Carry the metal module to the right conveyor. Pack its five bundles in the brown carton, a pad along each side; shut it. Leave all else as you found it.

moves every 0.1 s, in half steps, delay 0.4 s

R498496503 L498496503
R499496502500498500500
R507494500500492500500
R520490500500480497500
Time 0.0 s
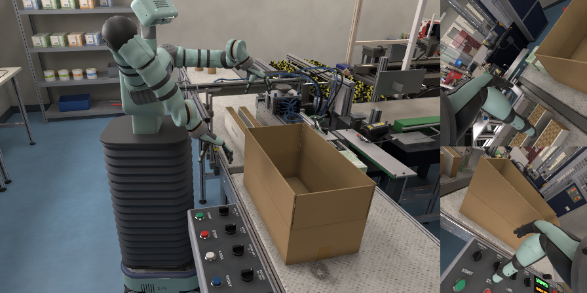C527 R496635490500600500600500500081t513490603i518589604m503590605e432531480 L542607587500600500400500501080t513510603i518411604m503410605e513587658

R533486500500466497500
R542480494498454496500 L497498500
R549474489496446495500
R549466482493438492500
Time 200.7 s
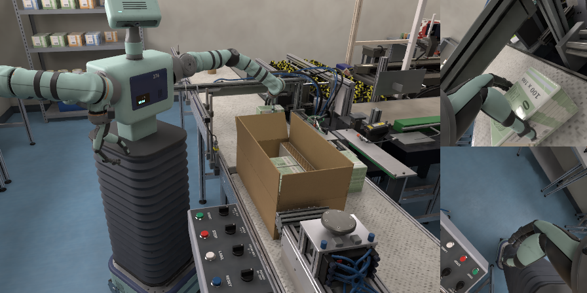C527 R429611453562576519427565478025t512521604i518558605m503558605e347557461 L576666695499600505517506402080t511513602i518413605m503415606e516586665

Lt501502498i500497498
Lt500501499i500500499
Lt501497501i500500499
Lt499495503
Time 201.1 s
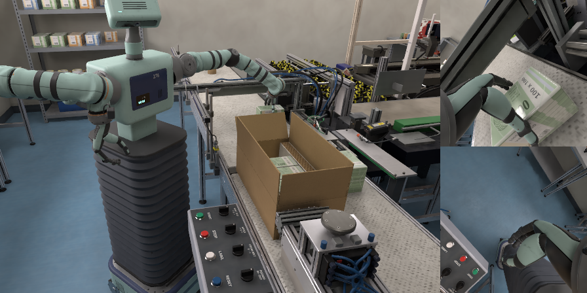C527 R429611453562576519427565478025t512521604i518558605m503558605e347557461 L576666695499600505517506402080t512520598i518406602m503406603e516586665

Lt500496503i500497498
Lt500498502
hold
Lt500499500
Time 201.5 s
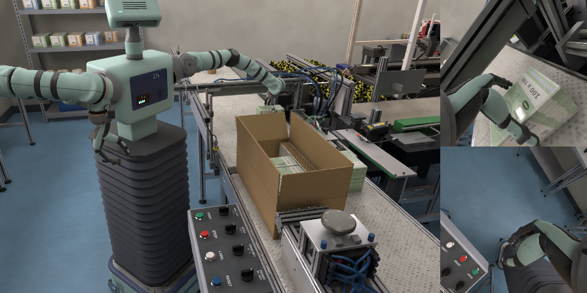C527 R429611453562576519427565478025t512521604i518558605m503558605e347557461 L576666695499600505517506402080t513521597i518407603m503404602e516586665

hold
hold
L496496502498496499500
hold
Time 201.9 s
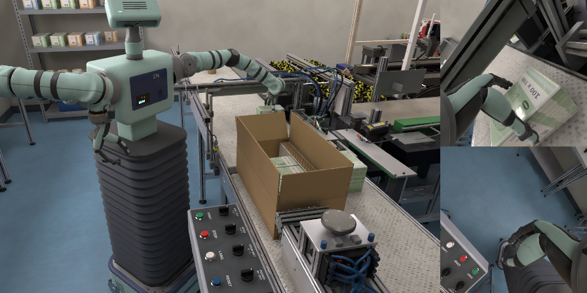C527 R429611453562576519427565478025t512521604i518558605m503558605e347557461 L576666695499600505517506402080t513516600i517408603m503404602e516586665

hold
hold
Lt500495503i500509503m500506503
Lt500489505i500514503m500512503
Lt500488504i500513502m500512503
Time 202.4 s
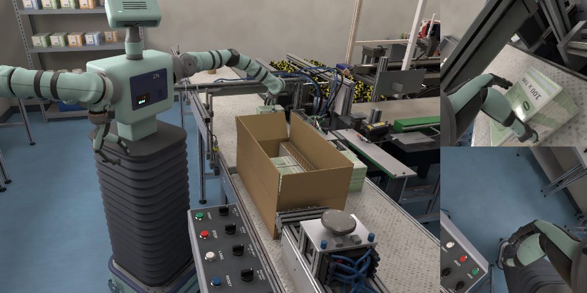C527 R429611453562576519427565478025t512521604i518558605m503558605e347557461 L576666695499600505519505402080t513516600i517407603m503404602e516586665

Lt500498501i500499500m500511501
Lm500512500
Lm500511500
Lt500490503i500508502m500501500
Lt500474505i500519503m500504500
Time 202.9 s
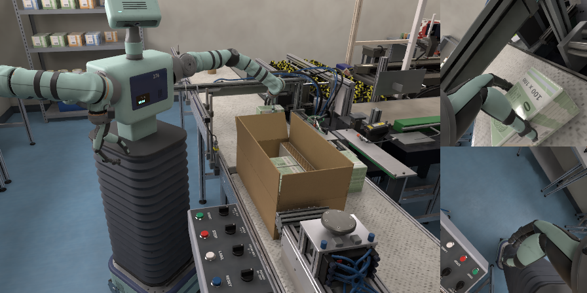C527 R429611453562576519427565478025t512521604i518558605m503558605e347557461 L576666695499600505519505402080t513514602i517415606m503414605e516586665

Lt501459503i500527502m500509499
Lt501456502i499529501m500512499
L500500500
Lt501460501m500513499
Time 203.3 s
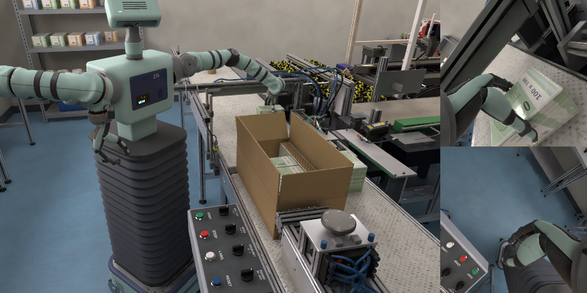C527 R429611453562576519427565478025t512521604i518558605m503558605e347557461 L576666695499600505519505402080t513514602i517413605m503419606e516586665

Lm500514499
hold
hold
L498480503
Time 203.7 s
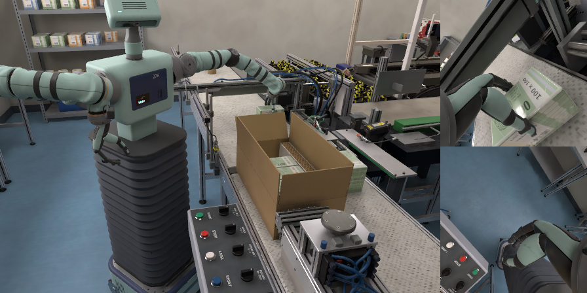C527 R429611452562576519427565478025t512521604i518558605m503558605e347557461 L576666695499600505519505402078t513509604i517418606m503418605e516586665

L498462503
L498440503
L496416499
L495404496
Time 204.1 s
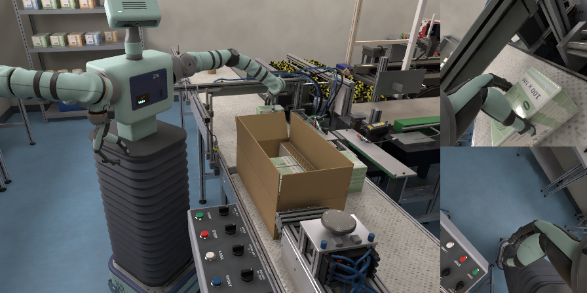C527 R429611453562576519427565478025t512521604i518558605m503558605e347557461 L576666695499600505519505402077t513508604i517419606m503418605e516586665

L495400496
L497396498
L497392500
L497386500
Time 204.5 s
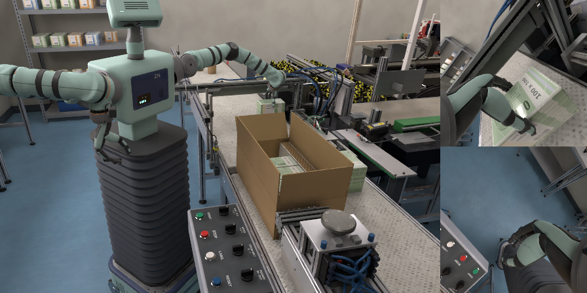C527 R430611453562576519427564478025t512521604i518558605m503558605e347557461 L576654695499600505519505402077t513508604i517418606m503418605e514578667

L497380500
L496378499
L495378496
L493382487500508500500
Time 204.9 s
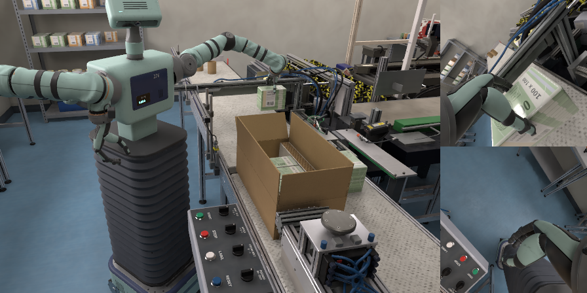C527 R429611453562576519427564478025t512521604i518558605m503558605e347557461 L576634695499600505519505402077t513508604i517418606m503418605e510567668

L489390474500516500500t500462501i500525501m501515500
L488414460503524500500
L486438449503532500500
L485460443500536500500
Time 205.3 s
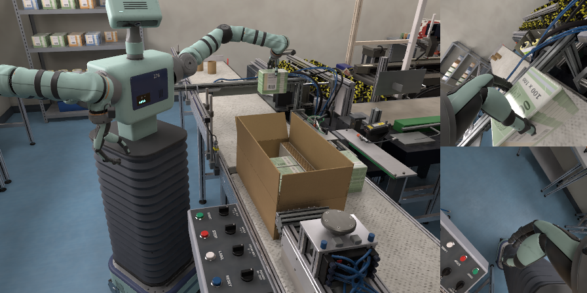C527 R429611453562576519427564478025t512521604i518558605m503558605e347557461 L576609695499600505518505402077t513508604i517418606m503418605e506558668

L485474443499536502500
L487486445500536500500
L487490445500536500500e471488508
L485490443500536500500
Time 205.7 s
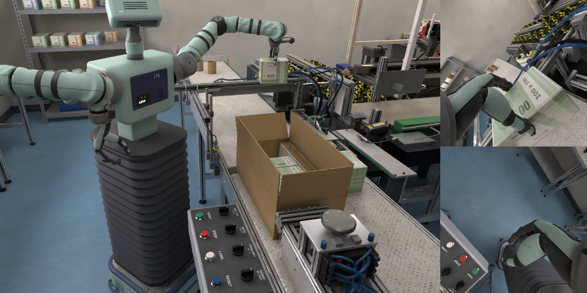C527 R429611453562576519427564478025t512521604i518558605m503558605e347557461 L575594686501600507498507400077t512508604i518418606m504418606e500548667

L485490443500538500500
L485490443499538502500
L484490442497536500500t502463501
L485490443498536499500
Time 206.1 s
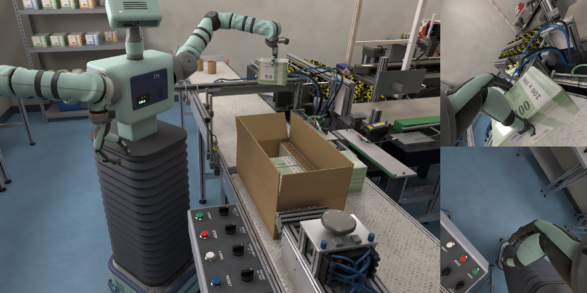C527 R429611453562576519427564478025t512521604i518558605m503558605e347557461 L573593673502600507470507405077t512508604i518418606m504418606e493543668

L485490443500536500500
L485490443500536500500
L487488445500536500500
L487488445500536500500
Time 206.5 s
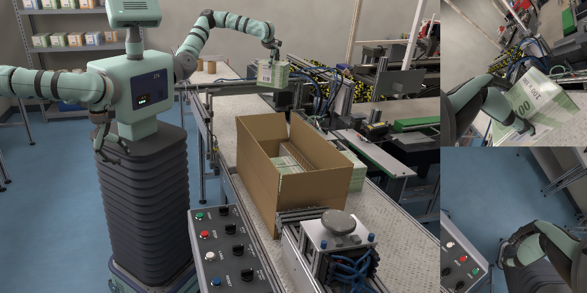C527 R429611453562576519427564478025t512521604i518558605m503558605e347557461 L570593661503600506445507417077t512508604i518418606m504418606e488541669

L485490443500536500500
L485490443500536500500e497512510
L485488443500538500500
L485490443499538502500
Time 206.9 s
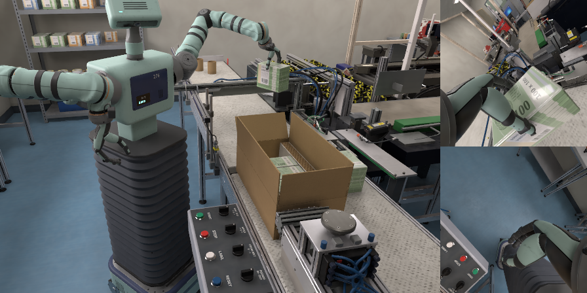C527 R429611453562576519427564478025t512521604i518558605m503558605e347557461 L568593649505600506424508436077t513508604i518418606m504418606e485541670

L487490445500536500500
L487490445500536500500
L485490443500536500500
L484490445498536499500
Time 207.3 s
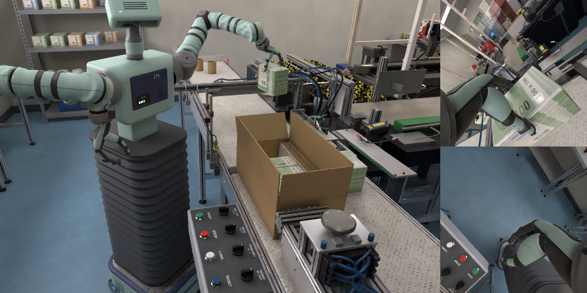C527 R429611453562576519427564478025t512521604i518558605m503558605e347557461 L566593637506600506409508460077t513508604i518418606m504418606e484543672

L486490446499536502500t502464501i499526501m499516499
L487488445499536502500
L487490445500536500500
L486490446500536500500
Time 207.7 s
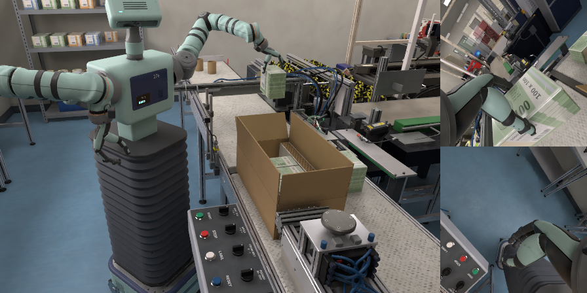C527 R429611453562576519427564478025t512521604i518558605m503558605e347557461 L564593624507600504401508486077t513508604i518418606m504418606e485544673

L484490445500536500500
L486490446500536500500
L487490445500536500500
L487490445500536500500
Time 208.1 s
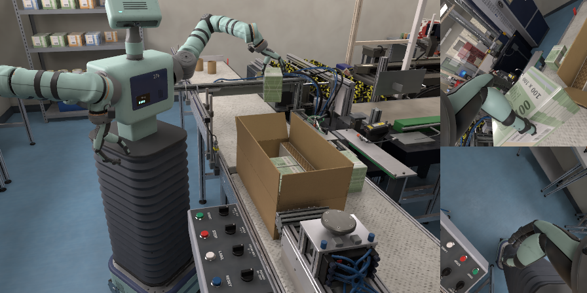C527 R429611453562576519427565478025t512521604i518558605m503558605e347557461 L562593612508600503401507514077t514508604i517418606m503418606e488547673

L486490446500536500500
L486488446500536500500
L486490446500536500500
L486490446500536500500
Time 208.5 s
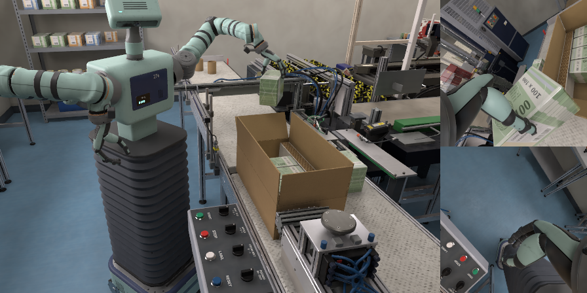C527 R429611453562576519427565478025t512521604i518558605m503558605e347557461 L560593600508600501409507541077t514508604i517418606m503418606e494550672

L486490446500536500500t499464501m501515499
L486490446500536500500
L487490447500536500500
L486490446500536500500
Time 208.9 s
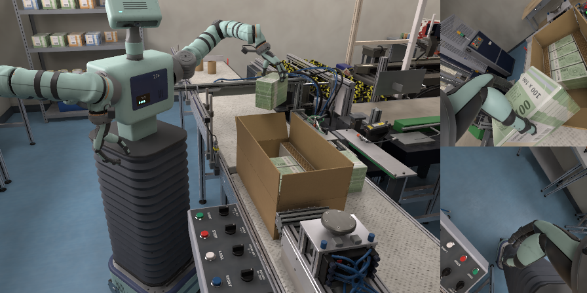C527 R429611453562576519427565478025t512521604i518558605m503558605e347557461 L558593588508600500424506564077t514508604i517418606m503418606e501553669

L486490446500536500500
L486490446500536500500
L486490446500536500500e539518462
L487490452500534500500e535514461
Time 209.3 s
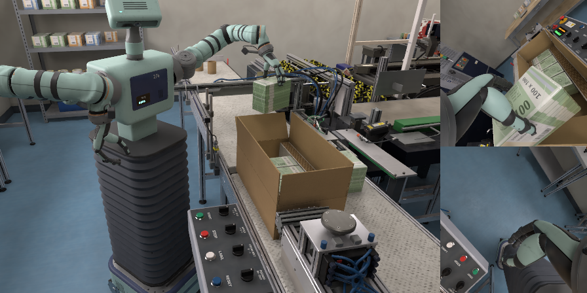C527 R429611453562576519427565478025t512521604i518558605m503558605e347557461 L555592576507600498444505583077t513508604i518418606m504418606e510558664

L489490459498528499500e528514466
L491490475498516499500
hold
hold
